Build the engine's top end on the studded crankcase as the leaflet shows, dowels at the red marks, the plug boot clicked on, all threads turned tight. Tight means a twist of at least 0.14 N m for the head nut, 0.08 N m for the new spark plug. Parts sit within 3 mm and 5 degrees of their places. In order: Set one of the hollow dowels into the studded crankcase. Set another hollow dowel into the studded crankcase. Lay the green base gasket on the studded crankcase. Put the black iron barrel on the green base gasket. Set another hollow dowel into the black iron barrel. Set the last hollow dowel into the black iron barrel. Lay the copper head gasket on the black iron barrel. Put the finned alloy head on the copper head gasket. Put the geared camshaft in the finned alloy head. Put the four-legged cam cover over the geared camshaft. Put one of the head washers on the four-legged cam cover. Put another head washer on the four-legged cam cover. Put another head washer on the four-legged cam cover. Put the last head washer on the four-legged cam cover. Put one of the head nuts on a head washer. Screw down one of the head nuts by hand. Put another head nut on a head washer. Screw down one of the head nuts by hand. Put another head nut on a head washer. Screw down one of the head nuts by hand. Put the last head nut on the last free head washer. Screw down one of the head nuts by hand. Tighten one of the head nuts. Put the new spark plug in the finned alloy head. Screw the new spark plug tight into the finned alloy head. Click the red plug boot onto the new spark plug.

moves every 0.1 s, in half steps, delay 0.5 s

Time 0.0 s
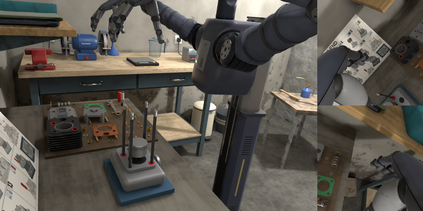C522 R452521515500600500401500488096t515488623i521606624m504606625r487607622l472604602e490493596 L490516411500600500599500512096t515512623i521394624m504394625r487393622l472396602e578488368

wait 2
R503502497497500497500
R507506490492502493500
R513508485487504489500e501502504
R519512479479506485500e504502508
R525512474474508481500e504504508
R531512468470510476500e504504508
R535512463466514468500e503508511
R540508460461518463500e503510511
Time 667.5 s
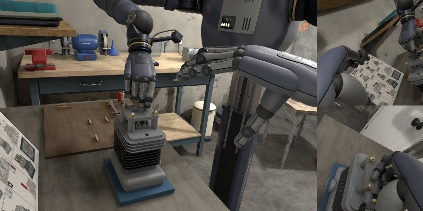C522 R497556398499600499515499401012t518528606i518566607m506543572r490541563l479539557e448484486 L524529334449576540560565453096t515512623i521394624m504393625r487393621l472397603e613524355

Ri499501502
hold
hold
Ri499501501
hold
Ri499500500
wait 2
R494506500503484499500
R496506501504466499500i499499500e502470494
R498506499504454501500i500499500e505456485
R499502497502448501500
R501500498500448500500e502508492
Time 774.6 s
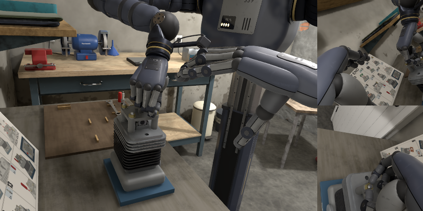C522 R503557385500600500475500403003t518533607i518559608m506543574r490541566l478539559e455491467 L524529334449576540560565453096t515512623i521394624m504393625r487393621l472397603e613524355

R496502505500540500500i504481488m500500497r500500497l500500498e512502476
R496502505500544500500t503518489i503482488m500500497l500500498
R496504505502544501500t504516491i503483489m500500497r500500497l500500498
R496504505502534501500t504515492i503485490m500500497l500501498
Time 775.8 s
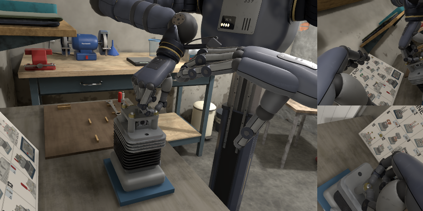C522 R502556385500600500434500425002t516534606i518558608m506544564r491541557l479540551e459494459 L524529333449576540560565453096t515512623i521394624m504393625r487393621l472397603e613525355

Rt500497500i500502500
R499502502t500496501i500504500
Rt500495501i499504500
Rt500497500i499506500m500499505r499500503l500500503
Ri499504500m500499507r499499504l501499503
Rm500499507r499499507l501499506
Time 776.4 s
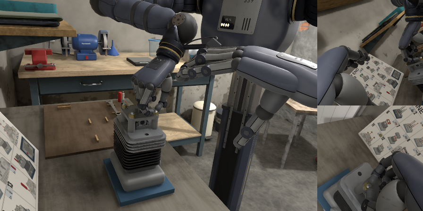C522 R502557386500600500434500425003t517534606i518558608m506545563r491542557l478541551e459494459 L524529334449576540560565453096t515512623i521394624m504393625r487393621l472397603e613525355

Rm500500506
Rm500501504r500500504l500499504
Rr500500502l500500502
Rr500500502l500500502
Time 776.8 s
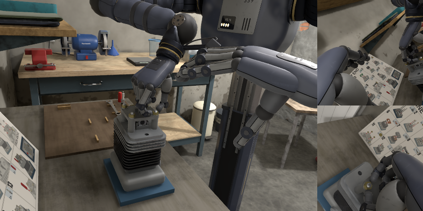C522 R502557386500600500434500425010t517529607i518564608m506543566r490541558l478541553e459495459 L524529334449576540560565453096t515512623i521394624m504393625r487393621l472397603e613525355

hold
hold
R500484500500496500500
R497468501500490500500
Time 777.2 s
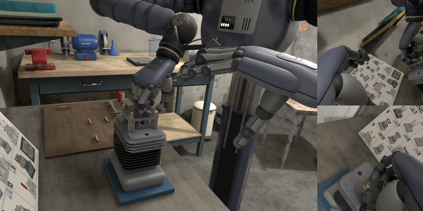C522 R502557386500600500434500425011t517528606i517566608m506543573r490541564l479539558e459495459 L524529334449576540560565453096t515512623i521394624m504393625r487393621l472397603e613525355

R495464503500476500500
R492472506500462500500
R483478507500450500500e471472554
R476482509500442500500
R472486510500438500500
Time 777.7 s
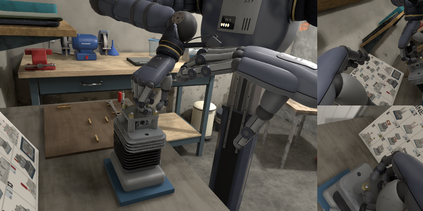C522 R502555386500600500435500424011t517528606i517566608m506544574r490541566l478539560e459494459 L524529333449576540560565453096t515512623i521394624m504393625r487393621l472397603e613525355

R469494511501438498500
R465498510501438498500
R465500512501436498500
R465502510500438500500
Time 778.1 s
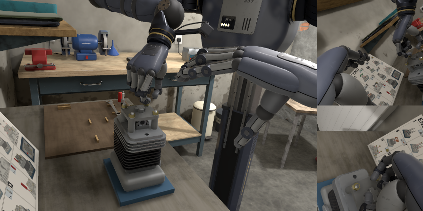C522 R499549387500600500462500408011t517528606i517566608m506544574r490541566l478539560e455489467 L524529334449576540560565453096t515512623i521394624m504393625r487393621l472397603e613525355

R468506509498440499500
R472512508498440499500
R477518507500440500500
R484524505500444500500
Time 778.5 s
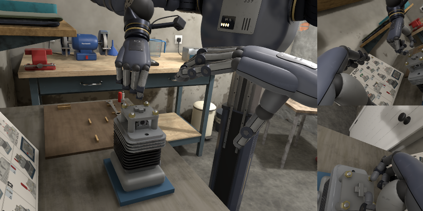C522 R493547389500600501508501400011t517528606i517566608m506544574r490541566l478539560e450485480 L524529334449576540560565453096t515512623i521394624m504393625r487393621l472397603e613525355

R491526503500454500500e505528483
R495530503500472500500e505518485
R497530501500488500500
R499520502500496500500
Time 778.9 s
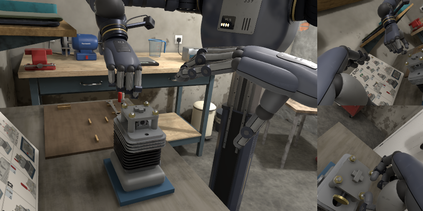C522 R486549391500600500551500414011t517528606i517566608m506544574r490541566l478539560e449486485 L524529334449576540560565453096t515512623i521394624m504393625r487393621l472397603e613525355

hold
R501506503
hold
R501506503502502501500
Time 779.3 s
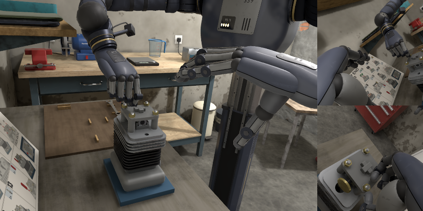C522 R484555392500600500573500431011t517528606i517566608m506544574r490541566l478539560e449492483 L523529333449576540560565453096t515512623i521394624m504393625r487393621l472397603e613525355

R501506503502514501500i500499500
R499506502501530503500
R499504504501546503500e494462513
R499500504501558503500 Le500498500
R501500504500562500500e497474516 Le498494499
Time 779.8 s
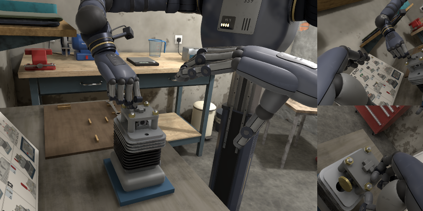C522 R484556391500600499573499432011t517528606i517566608m506544574r490541566l478539560e450494482 L524529334449576540560565453096t515512623i521394624m504393625r487393621l472397603e613525355

R503502503500564500500e497522518 Le501496503
R501504503500566500500e498554518
R496500501499566502500e502564513
R496500499499556502500i500501501
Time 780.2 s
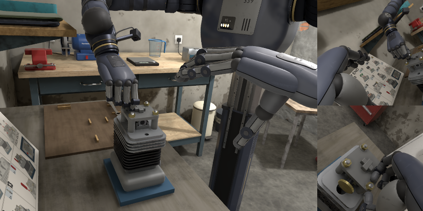C522 R484557392500600500558500418011t517528606i518565608m506544574r490541566l478539560e449490484 L523529334449576540560565453096t515512623i521394624m504393625r487393621l472397603e613525355

R499500497500542500500t501505500i501496501
R501500498500522500500
Ri500495500
R499502502t500502500i500495500
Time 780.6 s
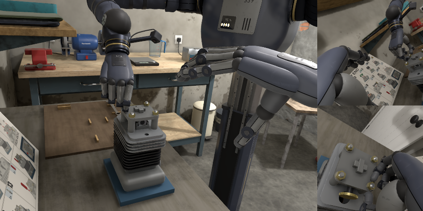C522 R484557393500600501514501401011t517528606i518564607m506544574r490541566l478539560e448492488 L524529334449576540560565453096t515512623i521394624m504393625r487393621l472397603e613525355

Rt500502500i500496500
Rt500501498i501496498
Rt501509494i502489493m500500497r500500497l501500498
Rt502516490i504483488
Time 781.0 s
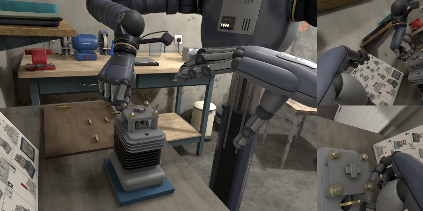C522 R484557392500600500482500402006t518532606i518562608m506544574r490541566l478539560e449498487 L524529334449576540560565453096t515512623i521394624m504393625r487393621l472397603e613525355

R501502504500502500500t502517491i504482488m500500497r500500497l501500497
R499500504500508500500t502519490i504480487m500500497r500500497
R499502504500518500500m500500497l501500498
R498502506500530500500m500500497r500500497l500500498
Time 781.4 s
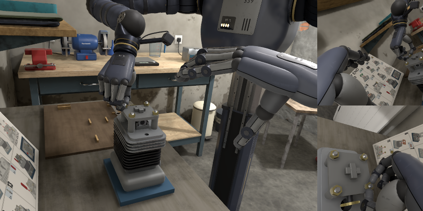C522 R483557392500600500482500402003t518534606i518559608m506544574r490541566l478539560e449498487 L524529333449576540560565453096t515512623i521394624m504393625r487393621l472397603e613525355

R496502505500540500500m500500497r500500497l500500498
R496502505502544501500t502514492i502483490m500500497l500501498
R496502505499542502500t502514493m500500497r500501497l500501498
R497502503499534502500t502510495i501488493m500500497l500501498
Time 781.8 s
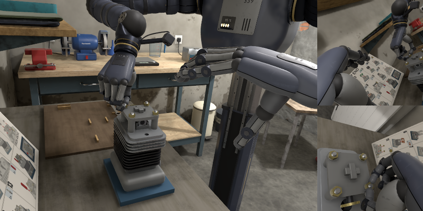C522 R483557392500600500480500402002t518535606i519559608m507544570r490540563l479539557e449498487 L524529333449576540560565453096t515512623i521394624m504393625r487393621l472397603e613525355

R495502503500524500500m500501498r500501498l501501498
Rt502510495m500501498
Rt501510495i496489493r499501499l500501499
Rr499501499l500501499
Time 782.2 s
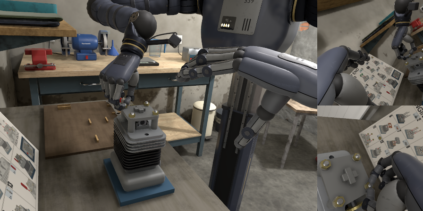C522 R484557393500600500451500413000t517536605i520557608m507544566r490540559l478540554e450501483 L524529333449576540560565453096t515512623i521394624m504393625r487393621l472397603e613525355

R499504502t502509495i497490494r500502499
hold
R496504505502504501500i500490494
R496502505501510503500
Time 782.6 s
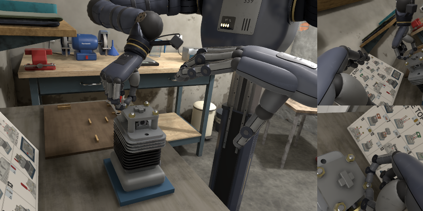C522 R483557393499600500439500420001t518535606i525556608m507545563r490542557l479541552e452503480 L523529334449576540560565453096t515512623i521394624m504393625r487393621l472397603e613525355

R498502506501518503500
R498504506501532503500
R498504506503542503500e514506462
R498502506503546503500
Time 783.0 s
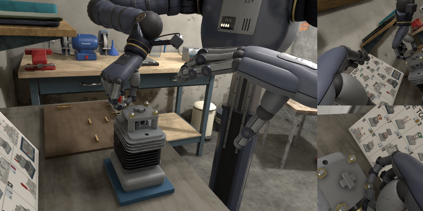C522 R483557393501600499440500420001t516535606i521557608m507545562r490543556l478542551e452503480 L524529334449576540560565453096t515512623i521394624m504393625r487393621l472397603e613525355

R498502506503544503500t504510495i500489494
R498502508503534503500
R498502508505524504500
hold
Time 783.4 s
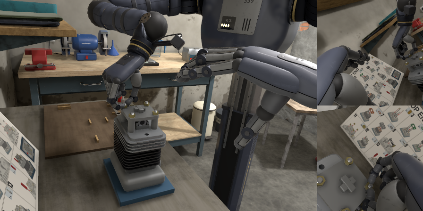C522 R484557393501600498427500431001t516535606i521557608m507545562r490543556l478542551e453504478 L524529333449576540560565453096t515512623i521394624m504393625r487393621l472397603e613525355

R496504507504506501500
hold
hold
Rt504507497i500492496
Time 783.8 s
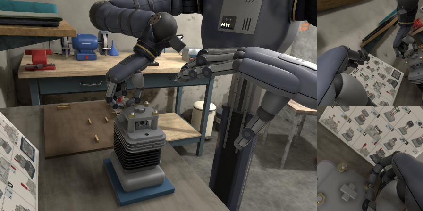C522 R484557393501600498412500453001t516535606i521557608m507545562r490543556l478542551e456506471 L524529333449576540560565453096t515512623i521394624m504393625r487393621l472397603e613525355

Rt501502499i500498499
Rt500499500i500501500
Rt500497500i500502500
Rt500496501i500504501
R496502505t500495501i500506501m500500501
Rt501496500i498510500m500499505r500499502l500500503
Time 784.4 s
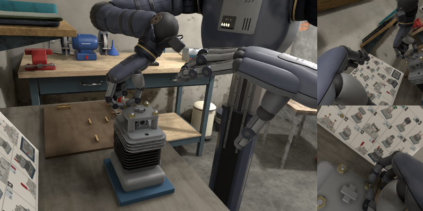C522 R484557393501600498410500456001t515535606i521557608m507545562r490543556l478542551e457507469 L524529333449576540560565453096t515512623i521394624m504393625r487393621l472397603e613524355

Ri496510501m500498507r500498506l501498505
Ri495510501m500498508r500498504l501497505
Rt501500500i495510501m500500506r500498506l501498504
Ri495510502m500501504r500499505l500500503
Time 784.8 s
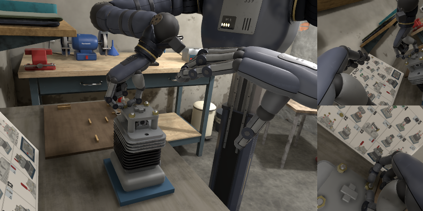C522 R484557393500600499410500456005t515531606i522558608m507545562r490543556l478542551e457507469 L524529333449576540560565453096t515512623i521394624m504393625r487393621l472397603e613525355

Rt502499501i493509502r500499505l500500502
Ri493510502m500500502r500500502l500500502
Ri492510502r500500501
hold
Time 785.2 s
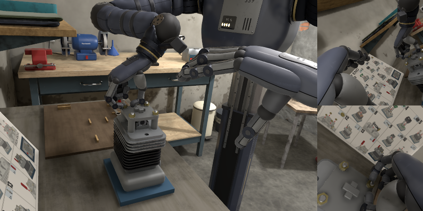C522 R485557393501600499410500456009t516529606i520562607m507543571r490541561l479539556e457507469 L524529334449576540560565453096t515512623i521394624m504393625r487393621l472397603e613525355

Ri492511502
Rt503498501i492511502
Rt503497501i491511502
Ri491512502
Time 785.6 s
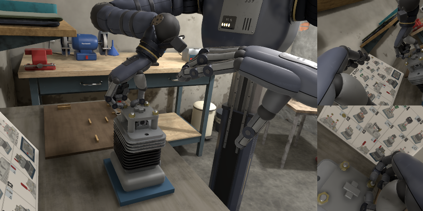C522 R485557393502600498411500455009t516529606i519563606m507543574r490540566l479539559e457507470 L524529333449576540560565453096t515512623i521394624m504393625r487393621l472397603e613524355

Ri491512502
Rt503496501
Ri490513502
hold
Rt504495501i490514502
R484500505510506507500
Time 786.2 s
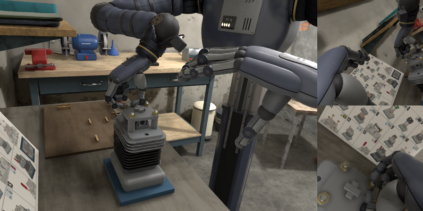C522 R486557393503600496411501454009t517530606i518563607m507543574r490540566l479539559e456508470 L524529333449576540560565453096t515512623i521394624m504393625r487393621l472397603e613524355

R484500505510504507500t502495501i494509503
R484500505510494507500t502497501i496508503
R486500504510480507500i495508503
R486500504508460507500i495509503e485476521
R487500502508438507500t500498501i495509503e480472538
R487500500510422509500t499501500i495510503e477466547
R488500498508412509500i495510503
